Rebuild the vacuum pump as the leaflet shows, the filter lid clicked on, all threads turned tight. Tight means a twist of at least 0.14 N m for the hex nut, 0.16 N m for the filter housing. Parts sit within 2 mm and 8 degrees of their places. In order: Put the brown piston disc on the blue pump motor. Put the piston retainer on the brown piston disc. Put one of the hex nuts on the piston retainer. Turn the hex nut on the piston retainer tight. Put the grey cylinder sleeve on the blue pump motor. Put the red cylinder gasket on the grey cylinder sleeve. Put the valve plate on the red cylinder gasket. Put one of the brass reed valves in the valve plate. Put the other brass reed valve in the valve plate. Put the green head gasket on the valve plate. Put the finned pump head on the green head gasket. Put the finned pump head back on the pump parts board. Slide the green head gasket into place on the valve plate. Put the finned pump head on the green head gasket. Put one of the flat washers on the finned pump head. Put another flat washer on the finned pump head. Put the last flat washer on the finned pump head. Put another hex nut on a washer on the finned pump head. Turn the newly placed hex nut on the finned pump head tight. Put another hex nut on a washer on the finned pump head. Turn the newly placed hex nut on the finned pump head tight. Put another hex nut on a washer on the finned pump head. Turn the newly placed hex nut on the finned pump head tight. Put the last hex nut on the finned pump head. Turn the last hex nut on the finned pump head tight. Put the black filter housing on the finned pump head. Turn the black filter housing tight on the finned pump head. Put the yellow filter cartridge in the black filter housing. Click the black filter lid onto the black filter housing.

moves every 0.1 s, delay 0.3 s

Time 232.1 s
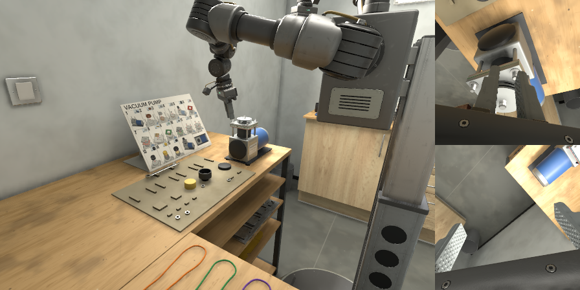C520 R595483544499600500409499459110e659422552 L514562499521598506477499597028e492474434

L475540443500524506500
L476540443500524507500
L476540442501524507500
L476539443502523506500e485525456
L476541444502523506500e485536449
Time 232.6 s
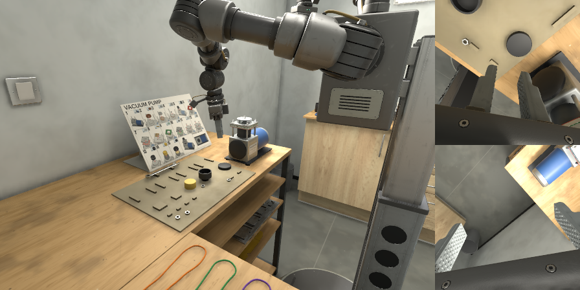C520 R595483544499600500409499459110e659422552 L502579471512599499516499599027e483479417

L478540449502522506500e488544446
L484537463502516504500e494541460
L491531479501509503500e497530477
L496518492
hold
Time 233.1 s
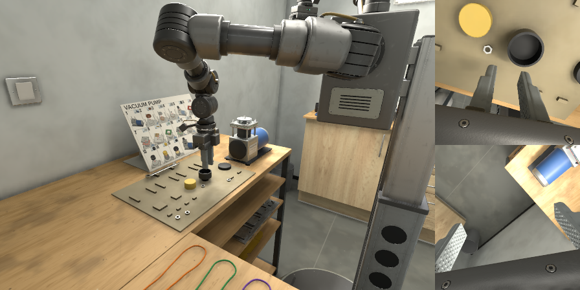C520 R595483544499600500409499459110e659422552 L490598444502600499552500586027e477496394

L500500501500500500500
hold
hold
L500505500
L501510501
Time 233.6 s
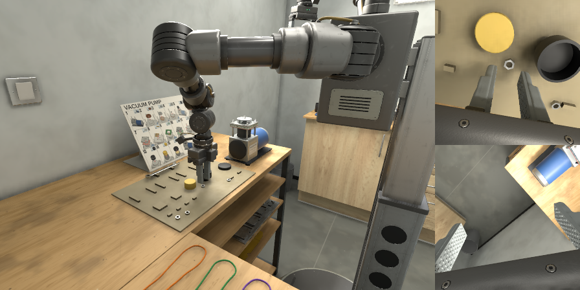C520 R595483544499600500409499459110e659422551 L489605441500600500556500583027e477500392

L501515502500501500500
L501515501
L500511500
L500505500500500500481
hold
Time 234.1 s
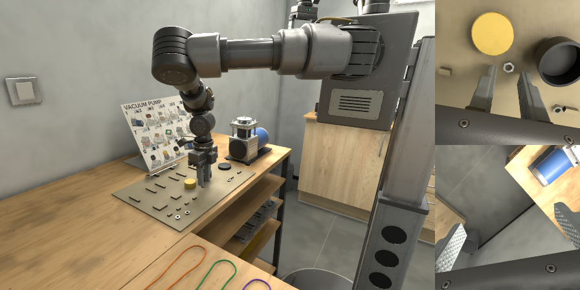C520 R595483544499600500409499459110e659422551 L489609441500600500556500583027e477504393

hold
hold
hold
L500500499500500500496
hold
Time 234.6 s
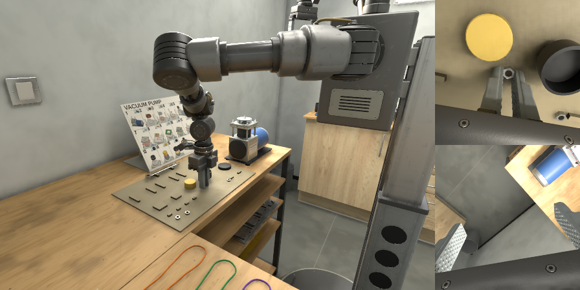C520 R595483544499600500409499459110e659422551 L489611441500600500557500582012e477505394

hold
hold
L500486501
L502470503500498500500
L510455513500492500500
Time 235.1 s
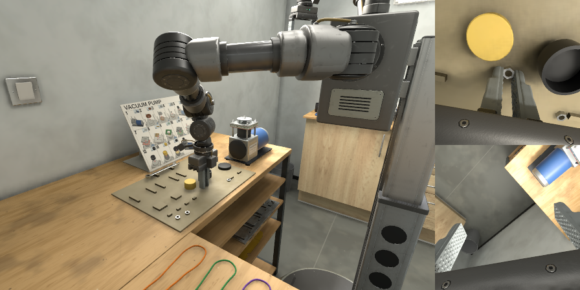C520 R595483544499600500409499459110e659422551 L489611441500600500557500582012e477505394

L520450524500485500500
L529452536500482500500e504469534
L534457545500481500500e508469547
L537462548499480500500
L538463549499479499500
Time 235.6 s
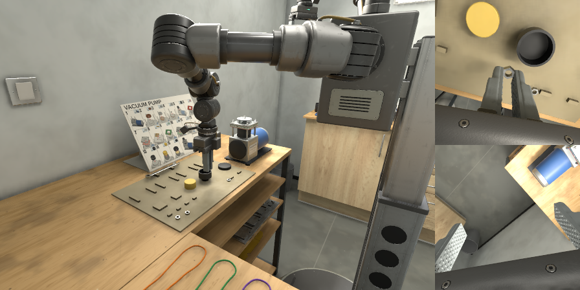C520 R595483544500600500409500459110e659422551 L496592449500600501542499591012e478492399

L539462549500478499500
L539462549500478499500e525469552
L539462549500478500500e531463552
L539463549500479500500e533467548
L540468550500478500500e534478546
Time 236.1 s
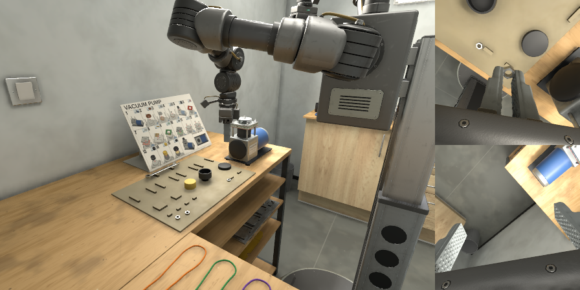C520 R595483544500600500409500459110e659422552 L514573473500600500509500600012e486479425

L538476548500479500500e533488543
L529494537501484500500e525501535
L518509523501490500500e515509524
L507513510
hold
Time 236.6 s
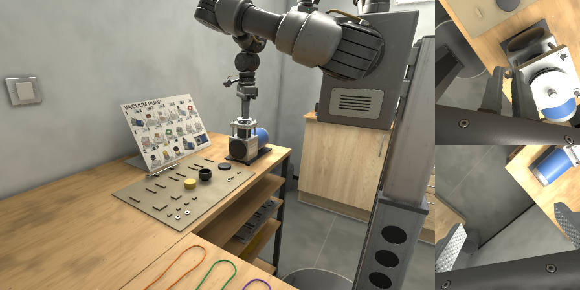C520 R595483544499600500409499459110e659422552 L532560496500600499475501597012e502469447

hold
L500500499
hold
hold
L500501500
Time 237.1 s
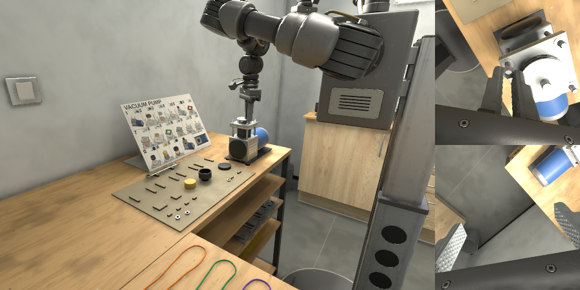C520 R595483544500600500409500459110e659422552 L534563498500600500471500596012e504472450

L500503499
L501504499
L501505500
L500505500
L500505500
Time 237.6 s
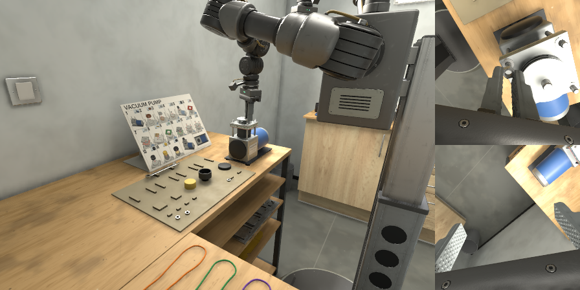C520 R595483544499600500409499459110e659422552 L534564498500600500471500596012e503473450

L500505500
L500505500
L500505499
L500504499
hold
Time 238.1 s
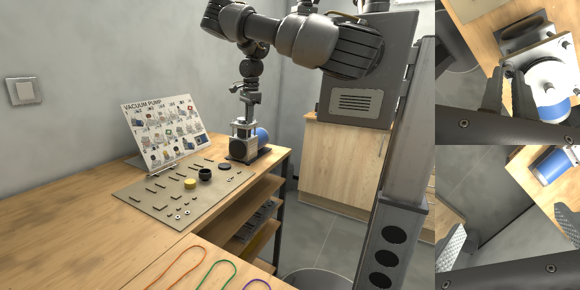C520 R595483544499600500409499459110e659422552 L534567498500600500471500596012e503474451

L500500500
hold
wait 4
L500500498500522500500
L500500498500545500500
L500500497500559500500
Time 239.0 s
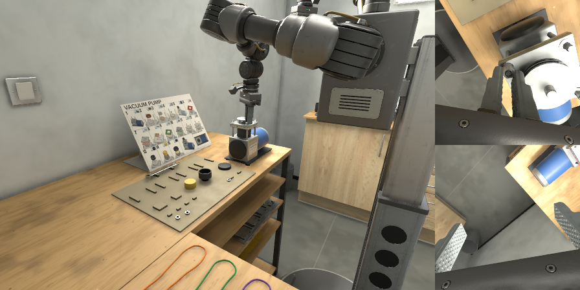C520 R595483544499600500409499459110e659422552 L534567498500600500471500596012e503475451

L499500497500560500500e505487500
L499500497500561500500
L499500498500561500500
L498500498500561501500
L498500499500560501500
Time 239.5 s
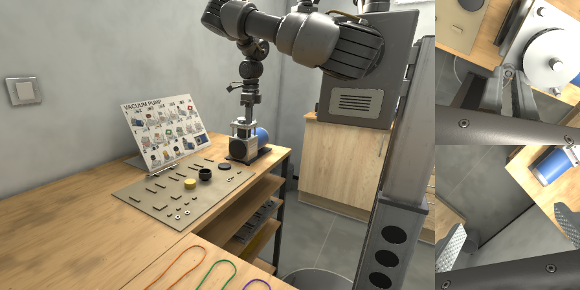C520 R595483544499600500409499459110e659422552 L534567497500600500556500583012e505470450

L498500499500561500500e508487501
L498500500500561500500
L498500500500561500500
L498500501500560500500
L498500501500561500500
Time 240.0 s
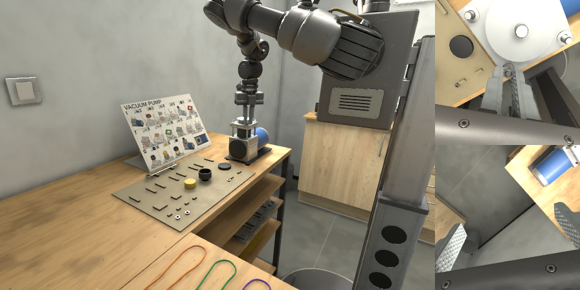C520 R595483544499600500409499459110e659422552 L533567496500600500600500495012e507465450

L499500501500561501500e511487504
L499500502500561501500
L500500502500558500500
L500500501500538500500
hold
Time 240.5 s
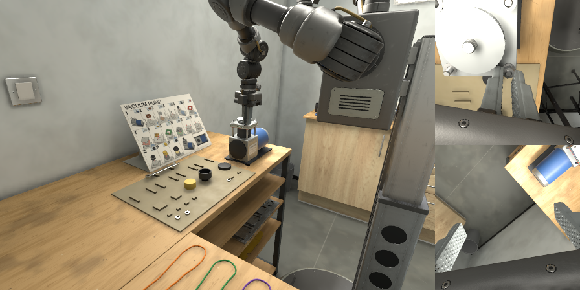C520 R595483544500600500409500459110e659422552 L532568497500600500548500412012e512459452

hold
hold
L501500499500500500510
L501500499500500500503
L500499499500496500500
L499496499500475500500
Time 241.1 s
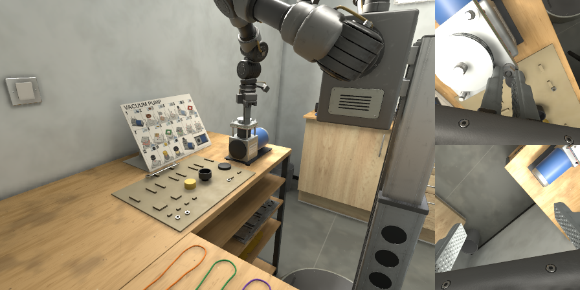C520 R595483544500600500409499459110e659422552 L532568498500600500516500401012e513458452

L498494498500452500500e493503494
L500495496500437499500e490505493
L502497496500434500500
L503499496500433500500
L504501498500434500500
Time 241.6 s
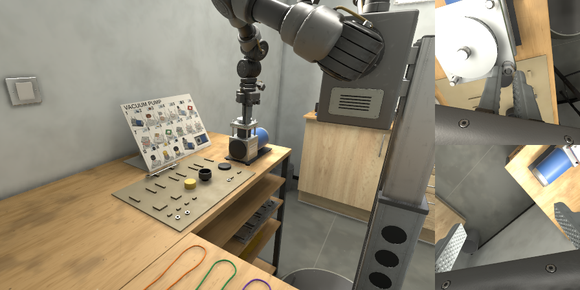C520 R595483544499600500409499459110e659422552 L532566497500600500563500422015e511459450

L504500500500433500500
L504500501500433500500e495512501
L504500501500433500500e496510501
L504500502500434500500e497510502
L504500502500434500500e496512502
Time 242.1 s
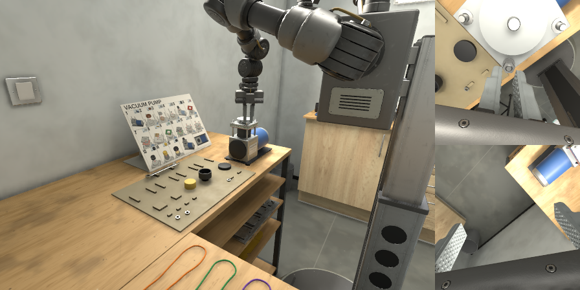C520 R595483544499600500409499459110e659422552 L534566496500600500597500523015e506465449

L503500503500433500500e496513502
L501500504500433500500
L500501505500437500500
L499503503500459500500
L498506500500482500500
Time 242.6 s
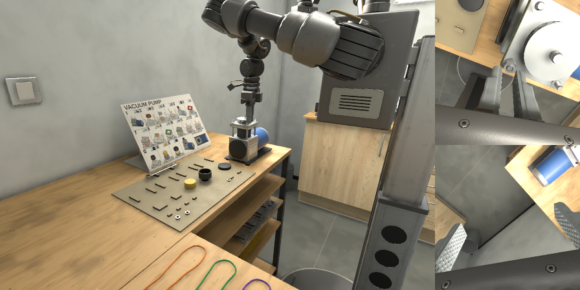C520 R595483544499600500409499459110e659422552 L535566497500600500521500598015e504471450

L498505499500496500500
hold
hold
hold
L500500500500500500493
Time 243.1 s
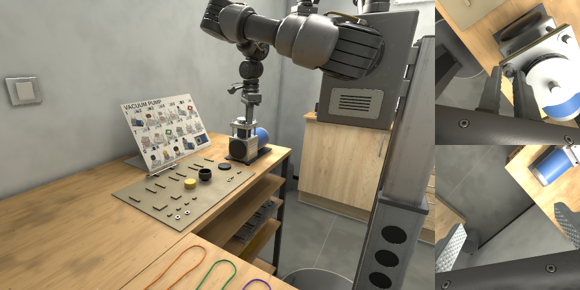C520 R595483544499600500409499459110e659422552 L534568498500600500484500599015e503475451

hold
hold
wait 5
L501500499500514500500
L500500498500538500500e504490500
L500500497500557500500
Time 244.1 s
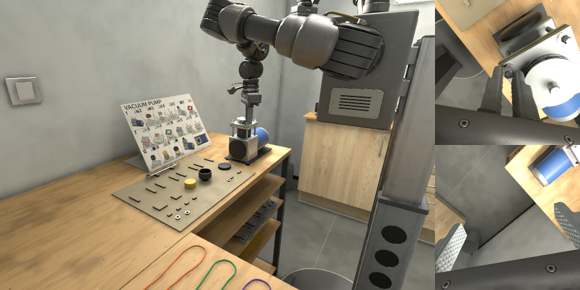C520 R595483544499600500409499459110e659422552 L534568498500600500484500599012e503475451

L500500497500565500500
L499500497500566500500
L498500497500566500500e506486500
L498500498500566500500
L498500498500567501500
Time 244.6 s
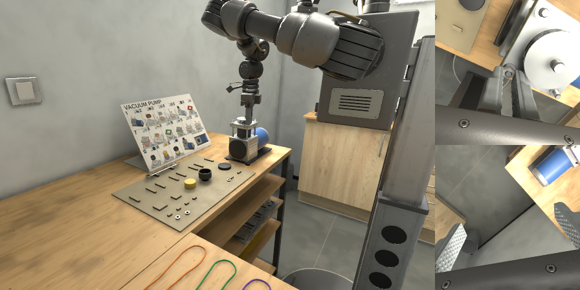C520 R595483544499600500409499459110e659422552 L534568497500600500556500583012e505470450

L497500499500567500500
L497500500500567500500e508487501
L498500500500567500500
L498500501500566500500
L498500501500567500500
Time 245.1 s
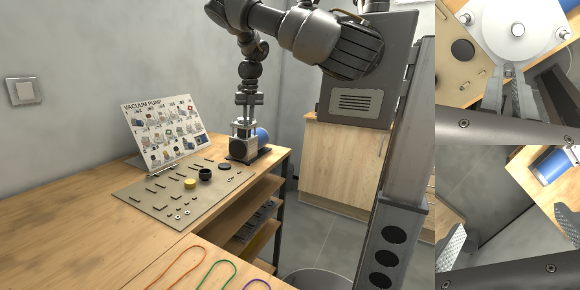C520 R595483544500600500409499459110e659422552 L533568497500600500597500474012e508464451

L499500502500566500500e513487505
L499500501500553500500
L500500500500529501500
L500500500500510500510
L500500499500501500503
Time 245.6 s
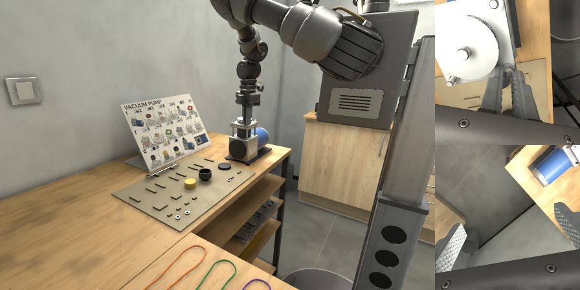C520 R595483544500600500409500459110e659422552 L532568497500600500524500403012e513458452

L500498498500486500500
L499494498500462500500
L499494498500443500500
L501496496500435500500
L503498496500433500500e491509496
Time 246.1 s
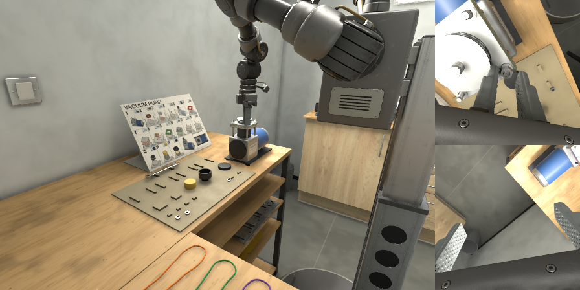C520 R595483544499600500409499459110e659422552 L532567497500600500535500406016e513458452

L504499497500434500500e493510498
L504500499500433500500e493511499
L504500500500433500500e493512500
L505500501500433500500e494512501
L504500502500434500500e496512502
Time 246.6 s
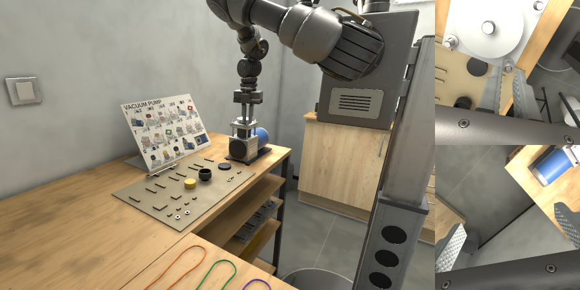C520 R595483544499600500409499459110e659422552 L533566496500600500598500478015e508463449

L503501502500433500500
L503500503500433500500
L503500504500433500500
L501500504500434500500e498511503
L499502503500446500500
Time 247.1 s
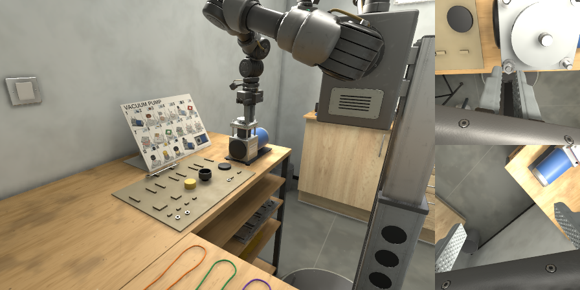C520 R595483544499600500409499459110e659422552 L535566496500600500562500579015e505469450

L498505502500471500500
L498506500
L499504499500499500500
L500501499
hold
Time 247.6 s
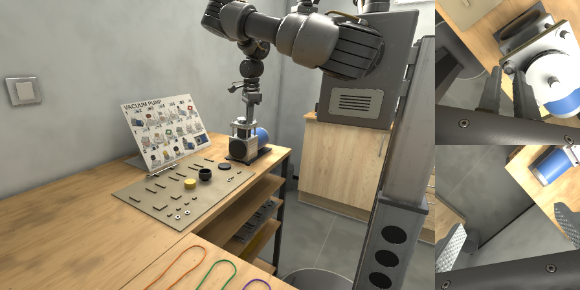C520 R595483544499600500409499459110e659422552 L535567498500600500485500599015e504474451

hold
L500496500
L500494500500504500500
L500494499500523500500
L500497497500545500500
L499499497500559500500
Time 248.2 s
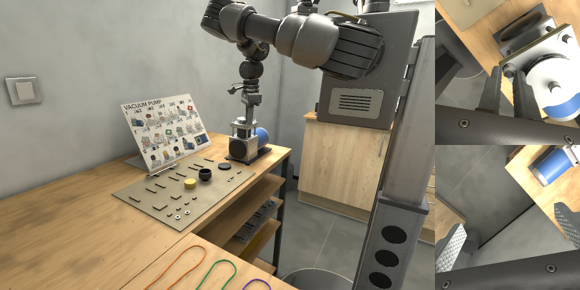C520 R595483544499600500409499459110e659422552 L534567498500600500485500599015e504473451

L499500498500558500500e505488500
L499500499500539500500
L500501499500518500500
L501504499
L500506499
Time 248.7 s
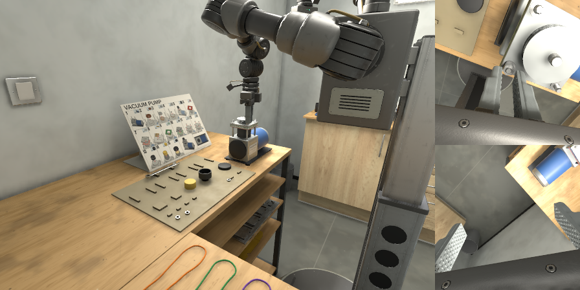C520 R595483544500600500409500459110e659422552 L534566497500600500557500582015e505468450

L500505500
hold
hold
hold
L500500499500500500493
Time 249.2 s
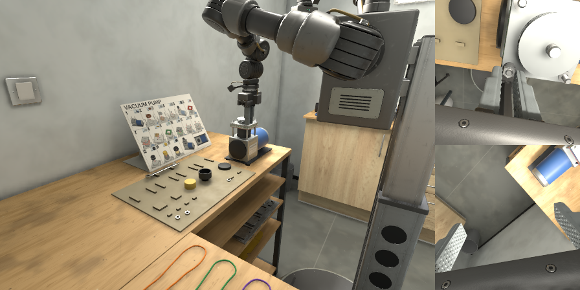C520 R595483544500600500409499459110e659422552 L534568497500600500564500577015e505469451

hold
L500500500
hold
L500500500500511500496
L499500499500531500500
L498500499500548500500
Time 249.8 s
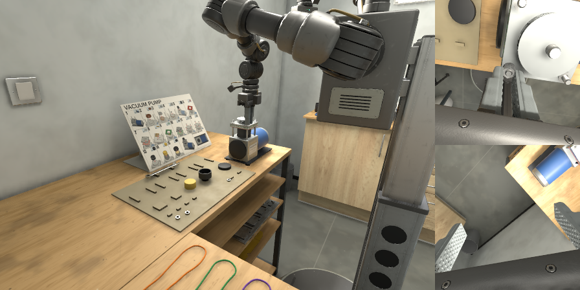C520 R595483544499600500409499459110e659422552 L534568497500600500564500577012e505469451

L498500499500556500500e506487500
L498500499500557500500
L498500500500557500500
L498500500500557500500
L498500501500557500500
